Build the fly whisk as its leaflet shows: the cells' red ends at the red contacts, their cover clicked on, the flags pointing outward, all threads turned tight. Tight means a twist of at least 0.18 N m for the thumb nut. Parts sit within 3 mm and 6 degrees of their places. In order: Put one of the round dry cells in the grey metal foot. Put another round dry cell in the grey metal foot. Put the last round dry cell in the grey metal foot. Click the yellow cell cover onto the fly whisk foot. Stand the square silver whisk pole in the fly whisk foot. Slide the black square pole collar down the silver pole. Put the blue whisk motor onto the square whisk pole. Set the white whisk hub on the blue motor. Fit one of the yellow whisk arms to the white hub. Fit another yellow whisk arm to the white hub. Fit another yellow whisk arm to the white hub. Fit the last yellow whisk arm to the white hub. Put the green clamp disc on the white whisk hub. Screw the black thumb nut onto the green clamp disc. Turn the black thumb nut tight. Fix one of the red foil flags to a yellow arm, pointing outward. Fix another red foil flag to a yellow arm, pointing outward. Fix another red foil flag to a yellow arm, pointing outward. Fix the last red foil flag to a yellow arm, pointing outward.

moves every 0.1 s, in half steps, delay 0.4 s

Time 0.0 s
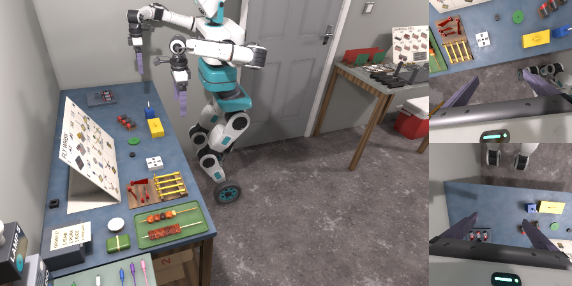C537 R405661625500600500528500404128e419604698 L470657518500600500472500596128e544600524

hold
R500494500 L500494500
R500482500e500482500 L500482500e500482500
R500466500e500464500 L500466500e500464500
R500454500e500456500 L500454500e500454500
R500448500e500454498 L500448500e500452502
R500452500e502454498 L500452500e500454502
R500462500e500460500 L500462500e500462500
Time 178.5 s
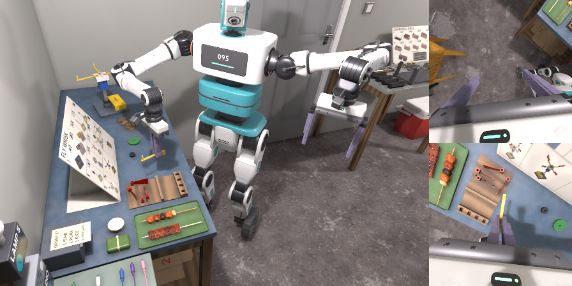C537 R446688481500600498430501572007e403630546 L596638431500600500411500545128e643581489

R439470585502470500500
R439470585502470500500
R439472585502470500500
R441472585502470500500
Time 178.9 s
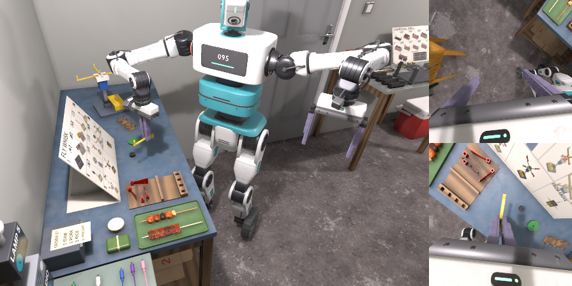C537 R433682500500600499416500554007e395623568 L596638431500600500411500545128e643581489

R441472585500470500500
R439470583500470500500
R439470583502470500500
R439472585502470500500
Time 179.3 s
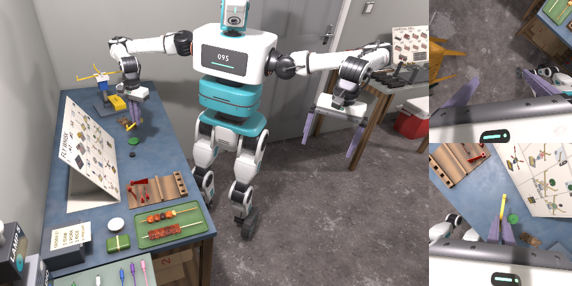C537 R421676516500600500407500536007e394617586 L596638431500600500411500545128e643581489

R439472585502470500500
R441470585502470500500e551468573
R441470585500470500500e552480565
R439470585500470500500
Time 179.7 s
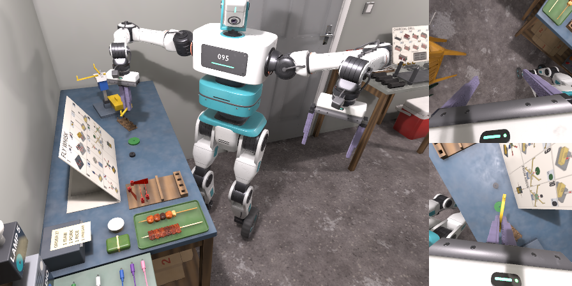C537 R406669537500600500401500511007e403603615 L596638431500600500411500545128e643581489

R439472585502470502500
R441472585502470502500
R441470585502470500500
R439472583502470500500
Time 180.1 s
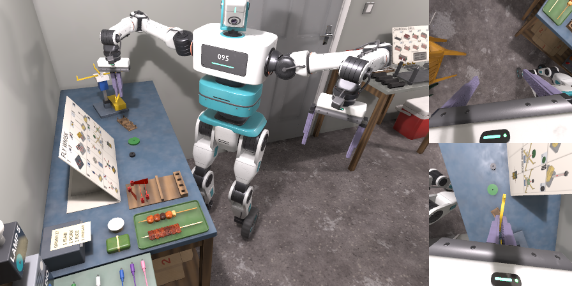C537 R392662556500600499401500488007e414597630 L596638431500600500411500545128e643581489

R439474583502470502500e520500515
R442478580502470502500e516502513
R449488573502474500500e509502508
R457504562502478500500e505504505
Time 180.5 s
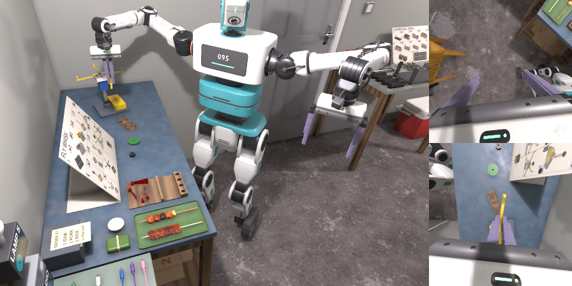C537 R379656575500600499406500466007e422595637 L596638431500600500411500545128e643581489

R474524536502486502500
R489534514502494502500
R497524504500498500500
hold
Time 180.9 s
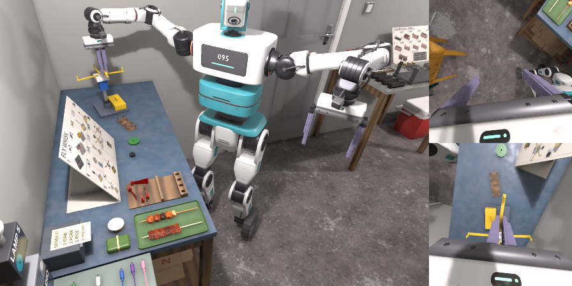C537 R367652592500600499415500448007e424595639 L596638431500600500411500545128e643581489

hold
hold
hold
hold
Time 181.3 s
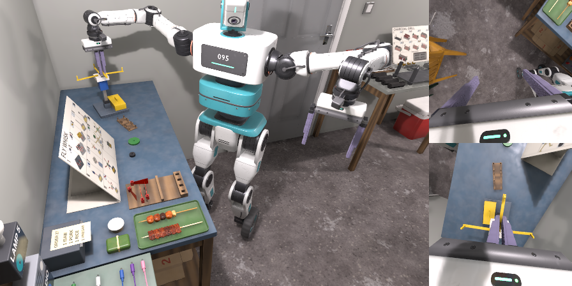C537 R364658595500600500417500444007e425596640 L596638430500600500411500545128e643581489

hold
R500506500
R500512500498500498500
R500518500
R500520500
R500520500
R500520500
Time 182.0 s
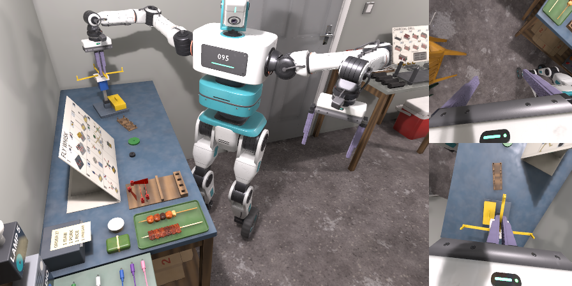C537 R364658595500600499417500444007e425596639 L596638431500600500411500545128e643581489

R500518500
R500514500
R500508500
hold
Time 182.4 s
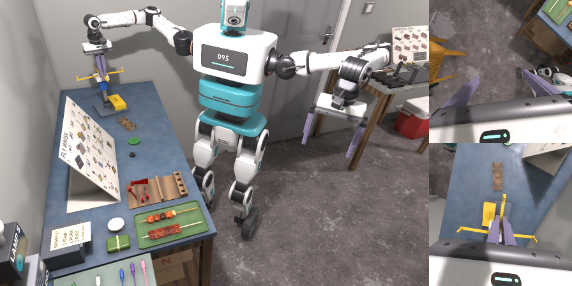C537 R364663595501600499417500444007e425596640 L596638431500600500411500545128e643581489

hold
R500502500498500500510
hold
hold
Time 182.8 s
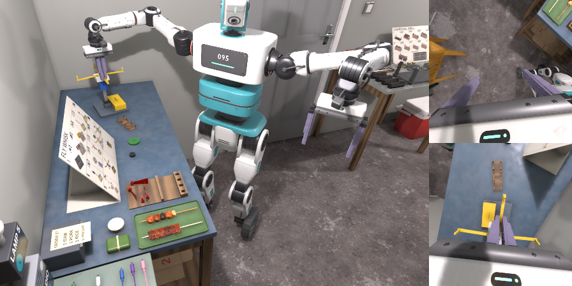C537 R364665595501600499417500444007e425596640 L596638431500600500411500545128e643581489

hold
hold
hold
hold
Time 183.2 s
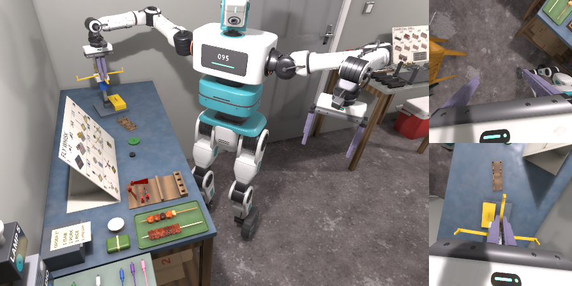C537 R364665595501600498417500444007e425596640 L596638431500600500411500545128e643581489

hold
R500478498
R506460491500500500540
R524478467502504500540
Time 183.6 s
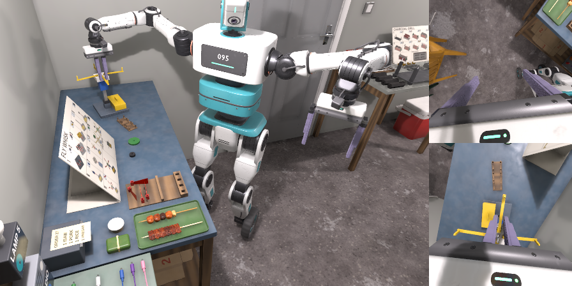C537 R364665595501600498417500444017e425596640 L596638431500600500411500545128e643581489

R540510444502508500540e494506497
R548536429500510500540
R553548426500510500538
R555554424500510500500
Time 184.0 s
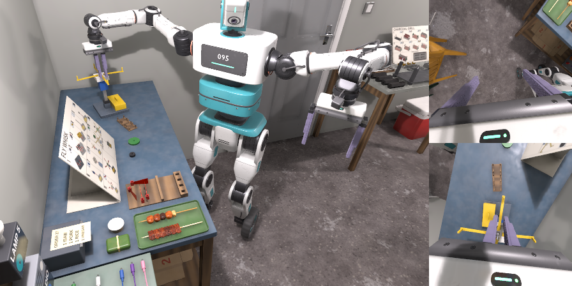C537 R366660592501600499417500445017e425595640 L596638431500600500411500545128e643581489

R553556424498512500500
R555556424498512500500
R555556424500510500500e461518467
R555554424500510500500
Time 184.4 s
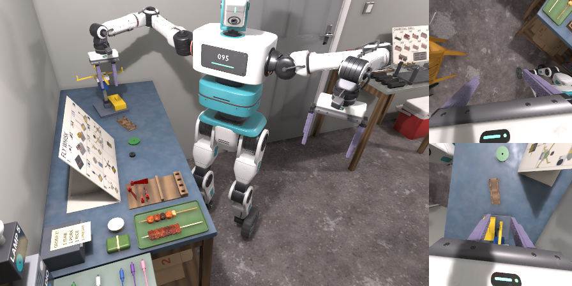C537 R376668578500600500413500451057e423596638 L596638431500600500411500545128e643581489

R553554424500512500500
R553556424500512500500
R553556424498510500500
R553554426498510500500
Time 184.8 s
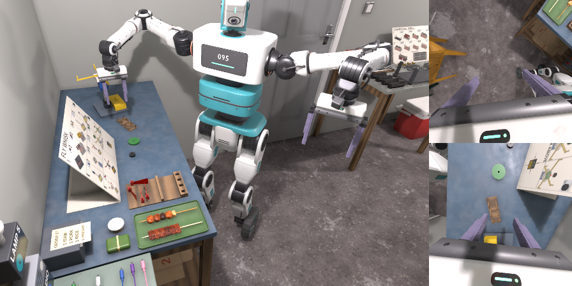C537 R390682559500600500409499459074e413599629 L596638431500600500411500545128e643581489

R550554431500510500500
R542554442500508500500
R532554455500508500500
R521550471
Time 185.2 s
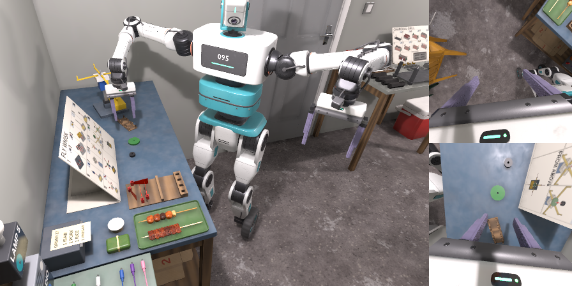C537 R402695543500600500406500467074e402606615 L596638431500600500411500545128e643581489

R511544486498502500500
R503526494
hold
hold
